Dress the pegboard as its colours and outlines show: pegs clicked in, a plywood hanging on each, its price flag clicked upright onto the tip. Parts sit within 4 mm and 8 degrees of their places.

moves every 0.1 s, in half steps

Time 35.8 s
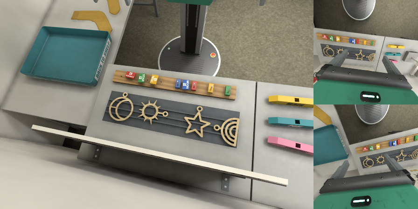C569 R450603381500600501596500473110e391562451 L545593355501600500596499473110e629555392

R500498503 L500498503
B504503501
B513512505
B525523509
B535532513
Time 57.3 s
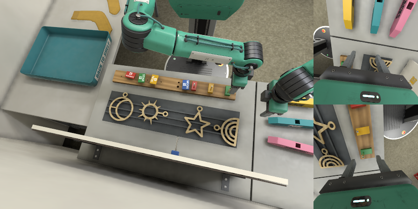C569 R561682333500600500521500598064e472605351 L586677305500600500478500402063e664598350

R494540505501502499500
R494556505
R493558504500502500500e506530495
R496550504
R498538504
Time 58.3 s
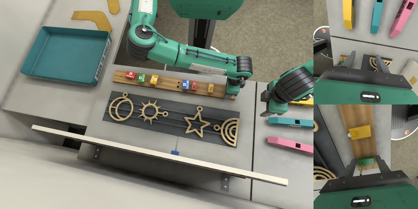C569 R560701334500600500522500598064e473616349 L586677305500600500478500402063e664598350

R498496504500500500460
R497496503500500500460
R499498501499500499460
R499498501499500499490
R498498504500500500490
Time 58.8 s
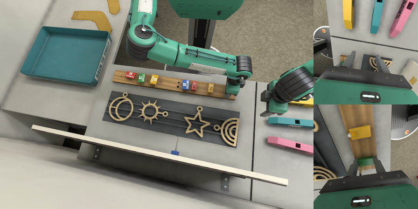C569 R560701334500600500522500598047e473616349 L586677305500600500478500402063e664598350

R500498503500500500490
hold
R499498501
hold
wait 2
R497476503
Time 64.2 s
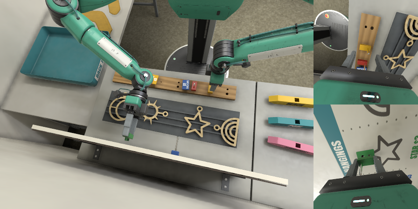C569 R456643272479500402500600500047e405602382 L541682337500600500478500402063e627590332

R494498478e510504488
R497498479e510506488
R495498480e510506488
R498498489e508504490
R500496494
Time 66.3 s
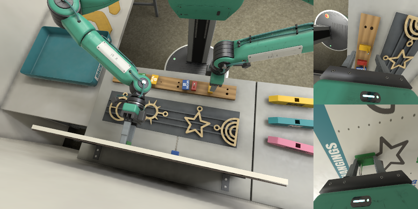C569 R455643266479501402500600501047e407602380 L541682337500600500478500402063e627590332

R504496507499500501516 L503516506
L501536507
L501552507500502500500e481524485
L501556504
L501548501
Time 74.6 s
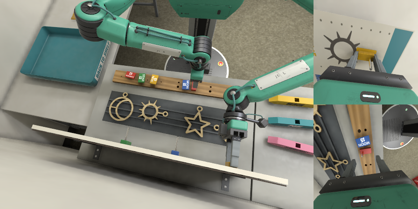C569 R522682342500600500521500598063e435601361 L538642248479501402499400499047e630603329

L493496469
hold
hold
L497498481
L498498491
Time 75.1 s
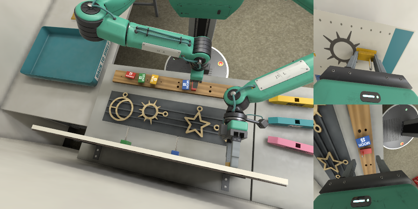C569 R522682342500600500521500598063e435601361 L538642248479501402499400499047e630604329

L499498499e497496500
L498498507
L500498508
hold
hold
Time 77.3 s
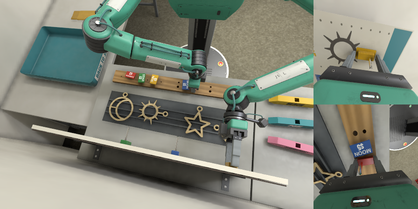C569 R521701343500600500523500597047e436611358 L539642249479500402499400500063e630603329

hold
hold
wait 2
R499476501 L503498527
R494452500494500500500 L510498556
R480442493483500502500 L515498584501500499500e524494511
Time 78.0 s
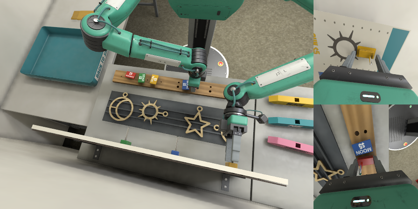C569 R521696342500600498523502597047e435608359 L540643254479500402499400500063e633603330

R462448486471500507500e478446523 L514498595504500499500e523486514
R446450476464500508500e469444531 L501506584519500497500e512480510
R436452472464500508500e460452536 L483518559531500493475e494474505
R422452465464500508500e448460544 L470522544537500493500e477470499
R411450462461500508500e440466553 L460526542539500492500
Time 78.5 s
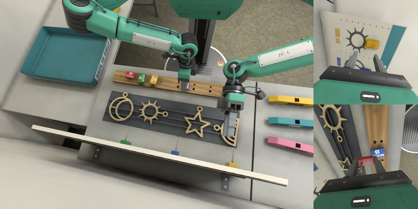C569 R506683335493595469521532592047e425595368 L539646272479520404495402480039e635597333

R408448462461500508500e434474558 L453526543539500492500
R405448462464500508500e431482563 L448530544539500492500
R403450459466500510500e431490566 L444532546539500492500
R401452457467500508500e433498569 L440536544539500492500
R401452457467500508500e430506572 L437538544540500493500
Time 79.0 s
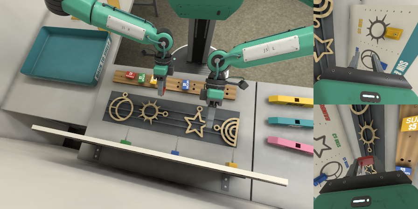C569 R481670324487579440517561577047e407590386 L525654283482553417488415448038e621591330

R401452457466500507500e436512572 L434538544540500493500
R403454459466500507500 L434540544539500492500
R404454458467500508500 L433540542539502492500
R403454456467500508500 L434540541539502492500
R404456455467500508500e458532563 L436540540539500492500
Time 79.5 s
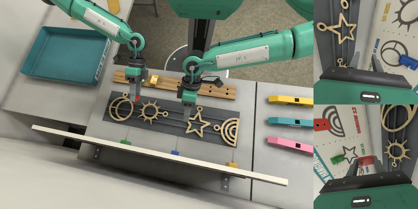C569 R455659312483556419512583555047e391596406 L507665294488580441483440422038e603593327

R404456455464500508500 L439542540539500492500
R407456455461500508500e462560554 L443540536538500495500
R413458455461502508500e468564542 L449540533538500495500
R420460457463502510500 L452538530537500493500
R432464459463500510500 L461538528539500492500
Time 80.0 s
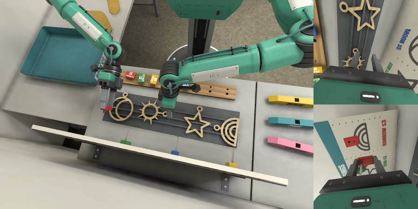C569 R430648299479525406506597525047e382608419 L491677303494596473480473406038e586604325

R444468459464500508500 L468534524537500493500e448548499
R457474458469500507500 L478536520533500494500e455544501
R469480458476500506500 L485536516527500494500
R482488460484500504500 L492536510516500496500
R490494466 L498534504
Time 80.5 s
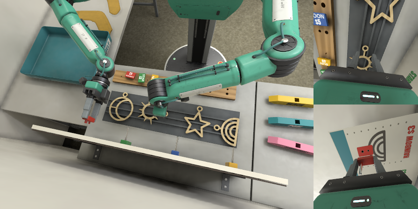C569 R418643288479500402500600500047e382616417 L485687308500600500479500402038e575615325

R499496482 L503520503
R503496497 L504504502
hold
hold
hold
hold
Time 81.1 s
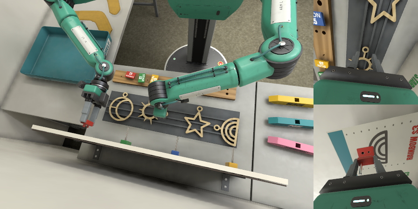C569 R418643285479500402500600500047e383616415 L485689308500600500479500402038e575616325

hold
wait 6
R506496500 L506498500
hold
hold
hold
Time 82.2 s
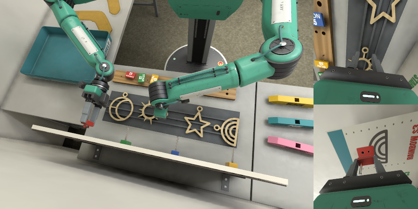C569 R418643285479500402500600500047e383616415 L485690308500600500479500402038e576616325

R493498493e503494492
R485498484
R488496478
R495496477
R498496480
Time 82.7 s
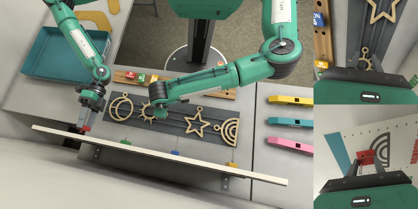C569 R415643280479500402500600500047e384615413 L485690308500600500479500402038e576616325

R497496481 L503498503
R498498483
R499496482
hold
hold
R503496494500498500500
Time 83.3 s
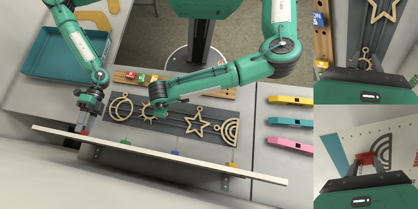C569 R414643277478500402500600500047e385615410 L485689308500600500479500402038e576616325

hold
hold
R501496486
R498496477
R497496470
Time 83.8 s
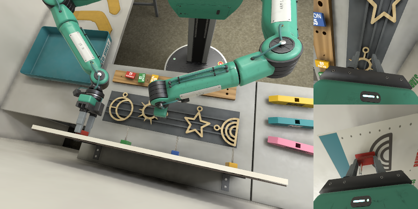C569 R414643276479501402500600500047e385615409 L485689308500600500479500402038e576616325

R496496466
R496496469e512494475
hold
hold
hold
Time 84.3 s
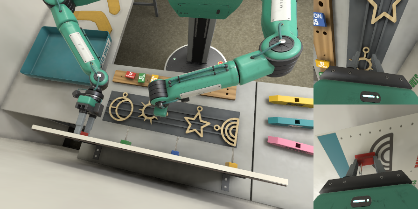C569 R414643275479501402500600501047e386615408 L485689308500600500479500402038e575617325

R498496483
R500496492
R503496500
R505496506
R505496506
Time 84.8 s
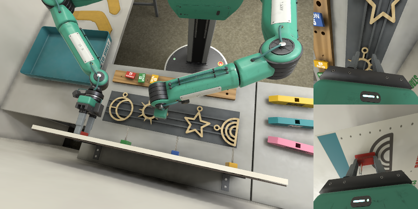C569 R414643275479501402500600501047e385615409 L486690307500600500479500402038e576617324

hold
hold
hold
R505496506499500501516 L501514504
L501532507
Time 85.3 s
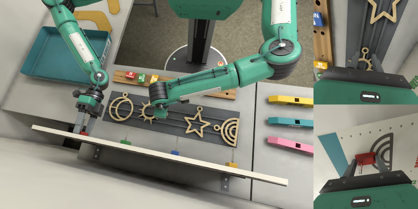C569 R414643275479500402500600500059e385615409 L485691308500600500479500402038e576617324

L501542507
L500540503e490526501
L500536503e489518502
L501528501
L503512500
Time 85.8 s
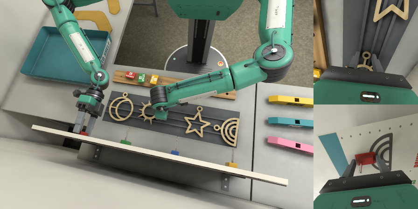C569 R414643276479500402500600500063e385615410 L485702309500600500479500402038e574622325

hold
L504498502501500501462
hold
L503498503500500500500
hold
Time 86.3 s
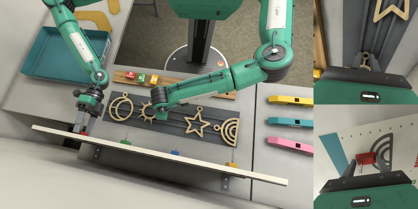C569 R414643276479500402500600500063e385615410 L485701309500600500479500402026e574623325

hold
hold
R509496527 L504478499496502501500
R516496556e486496535 L507460499493508501500
R519496583501500501500 L513452496486516502500
R523498593507500505500 L517460495479522503500
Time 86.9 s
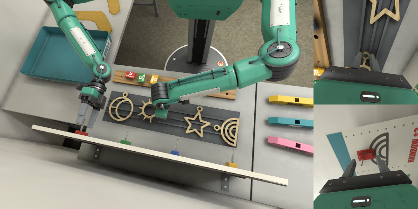C569 R416643286479500402500600501063e382615417 L486695308499600495473495404026e577618324

R519506574518500511500 L522464491474524505500
R515512549528498518475 L526464487473526503500
R513514532533496521500 L529464484473526500500
R511516530533496521500 L533464486472526499500e530456503
R511516530533494521500e499480514 L536460486470524497500
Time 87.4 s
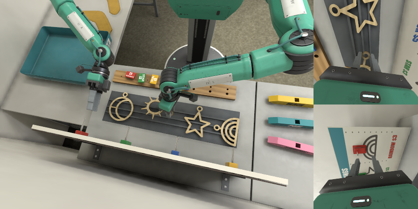C569 R420646300480521404484596524038e380610427 L493686304493596471452472417026e586607324

R513518532533492521500e498492513 L539458486472524496500
R513520532533492521500e498494510 L540460485473524495500
R513520532535490520500e500488508 L545460484472524493500
R513522532533488518500e501494504 L546458482472522493500
R514522533533488518500e500492503 L547456484471522492500
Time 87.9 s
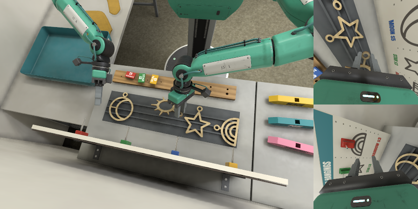C569 R422652308482545413465580549038e380608431 L503675300489586449434456440026e597596326

R514524533533486518500e503490497 L547458484469522490500
R514526533532484517500e501496499 L550458481469520490500
R514528533532484517500e502496496 L552456480471520489500
R514528533533482516500 L552456480469520487500
R514526530532480514500 L550458481469518487500
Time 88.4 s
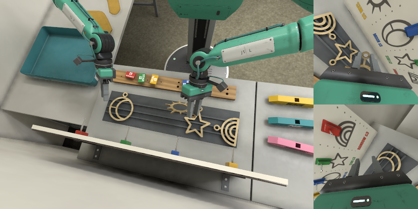C569 R425660316485567427446556563038e380606431 L516664294485570430420450468026e609586330

R514526530531480513500e505492487 L550460481471516486500
R514528530531480513500e502502485 L549460480470514484500
R513528529531478513500 L548460481470514484500
R513530529532478511500 L546460479468514483500
R513528529531478510500 L546462479468514483500
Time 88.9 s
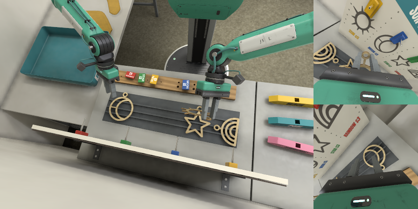C569 R428668324489584447428530563038e381604428 L528654289482550416410457494026e620580335

R512528527531476507500 L543464479468512483500e542510508
R512528527529474506500 L542466481468510483500e545524502
R512526525529474506500 L538468479470508482500e545534496
R512526525529474506500 L535470479468508480500e538532497
R510526523530474503500 L532472479467506482500e537538496
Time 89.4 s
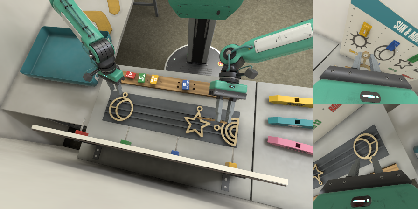C569 R431675331494595470413510549038e383602422 L538645283480528406404474513026e631585336

R509526522530474500500 L529474481467506482500e538550495
R508524520530472500500 L525476480468504480500e533548494
R508526517528472498500 L521478478468502480500e523544493
R506526516524476497500 L514482474474502483500e516536494
R504528513520480498500 L508486468479500486500e505524493
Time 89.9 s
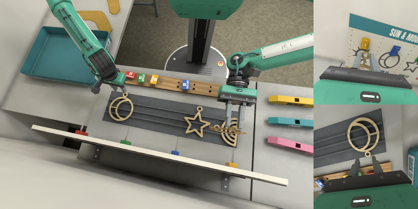C569 R433683335500600494404501528038e385602415 L544640276479505402402496521026e639596335

R502534509513488499500 L500492465488500492500e493514493
R501534504e502522482 L496496469e489504494
R501522501e499522490 L497498481
hold
hold
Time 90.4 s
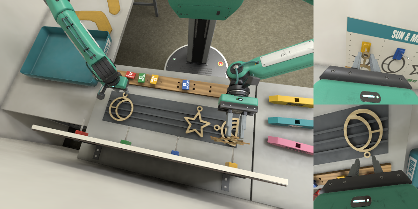C569 R433690336500600500403500523038e386605412 L543639270479500402402500521026e638597334

hold
R501498501
hold
hold
hold
L496500484
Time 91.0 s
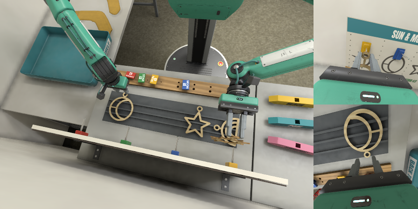C569 R433689336500600500403500523038e386605412 L543639270479500402402500521026e638597334

L492500467
L491500457501500499500
L491500457
L492498461
L494498464
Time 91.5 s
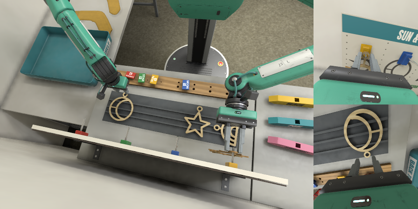C569 R433689336500600500403500523038e386605412 L540639258479501402402501521026e634598332

L497502476
L498506486e486504494
Le492500497
hold
hold
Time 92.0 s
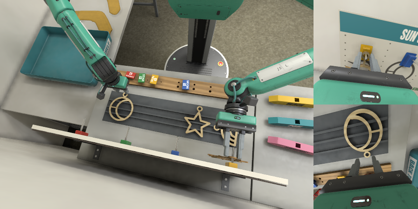C569 R433689336500600500403500523038e386605412 L540640255479501402402501521026e632599331

R498516504 L503498503500500500516
R495534507
R495544507 L501500501
R497542506
R500536503 L501498501
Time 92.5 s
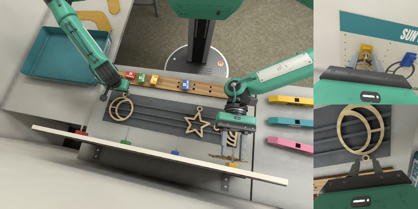C569 R432699337500600500403500523038e385609411 L540641255479501402402501521042e632599331

R501528501
R503514503
hold
hold
R501498501500498500462
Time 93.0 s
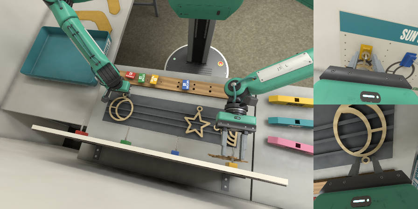C569 R432702337500600500403500523036e385611410 L540640255479501402402501521042e632599331

hold
hold
hold
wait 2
R503480500499506501500 L509498527
R506462497496512501500 L513500553
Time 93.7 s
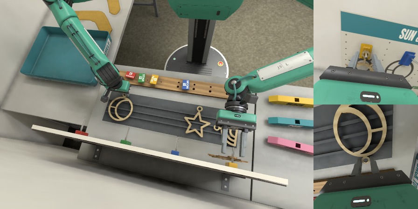C569 R432700337500600499403500525026e385611411 L541641258479501402402501521042e633599331

R510458496490520501500 L517504574509500498500e522486512
R513468493484528501500 L519510580520500495500e525476518
R516474491482534501500 L516520577531500493500e523472519
R516476491482534501500 L514528569536500492496e519474518
R519476488483534499500 L515534567537502490500e516476518
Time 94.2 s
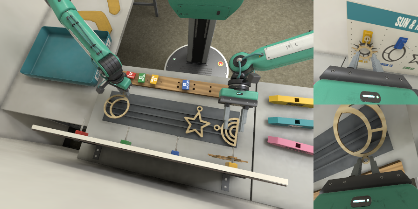C569 R436692335497599485414505550026e384608414 L545646278480525405402501521038e639593336

R520476487482534498500 L517538572540502490500
R523474487480534496500 L519542577540500490500
R525474488480534496500 L518544581539500492500
R525474486480532493500 L518546584537500490500
R528474483480532493500 L520550587539500489500e505486509
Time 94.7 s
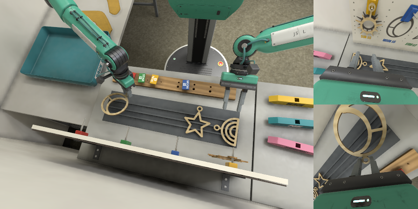C569 R442686330494595469434519572026e385607414 L549658299483558420403502523038e644589340

R529474484482532492500 L520548587539500492500e505488509
R530472483481534491500 L520548587539502492500e504492507
R533470483479534489500 L520550587540502490500
R535472482479532489500 L518548584540502490500
R533472480479530489500 L518546581539500492500
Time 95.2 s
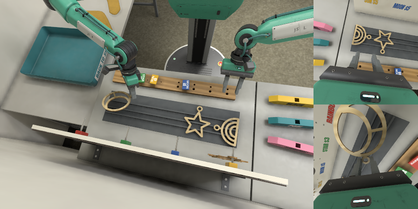C569 R450679325490589455460538584026e387606409 L554671322488584446403502524038e645587342

R533472480479530486500 L518544579539500492500
R536470480479530486500 L517540574539502492500
R539470480478530485500 L515538570540502490500
R541470479478528485500 L516532562540502490500
R538472479478528485500e518498467 L512526551539502492500e496510493
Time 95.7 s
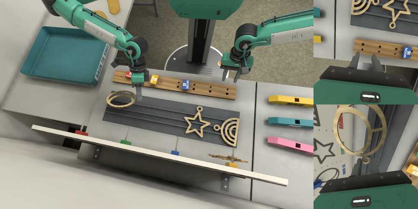C569 R459672320488581443487556582026e390606402 L558681338495597476403501526038e646590341

R538472479478528482500e520498465 L509520543534502493500e495508494
R538470479477526481500e523502466 L507514534527502494500
R538470479477524481500 L505508523520500495500
R539470478477526481500 L504504516514500498500
R539470478477524478500 L502502509507500499500
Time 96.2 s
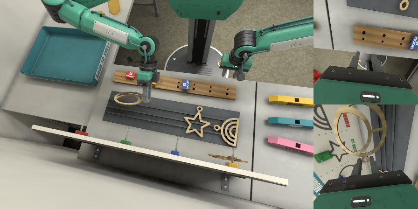C569 R470664313485569429520572566026e396606393 L560684346499600500404500527038e645592339

R539472478477524478500
R538472479477522478500
R539472478477522478500
R536472478477520475500
R536472478477520475500e530512465
